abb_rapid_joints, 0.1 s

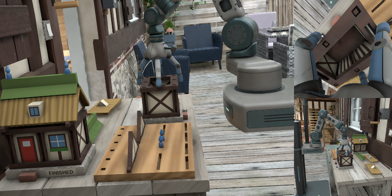R joints 81 -58 14 117 -1 49 -24, 398 -296 161, 1 0 -100, 100 1 1, 153, tips 0 -85 158, 113 0 148, 0 87 158, -113 0 148. Torso joints 586. Base. Camera 315 1115 460, 10 -96 -25, -99 -8 -10
MoveAbsJ [81.1,-57.8,13.9,117.2,-0.5,48.5,-23.6], vmax, fine, tool0;
g_MoveTo 153.1;
Set_thumb [0.0,-85.5,157.8];
Set_index [112.6,0.0,147.7];
Set_middle [0.0,86.6,158.3];
Set_ring [-112.9,0.0,147.5];
Set_torso [585.8];
Set_base [0.0,0.0,0.0];

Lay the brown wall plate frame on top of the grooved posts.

MoveAbsJ [81.1,-57.8,14.1,117.2,-0.5,48.3,-23.6], vmax, fine, tool0;
g_MoveTo 160.4;
Set_thumb [0.0,-91.1,157.8];
Set_index [123.2,0.0,139.2];
Set_middle [0.0,91.4,158.2];
Set_ring [-122.5,0.0,139.0];
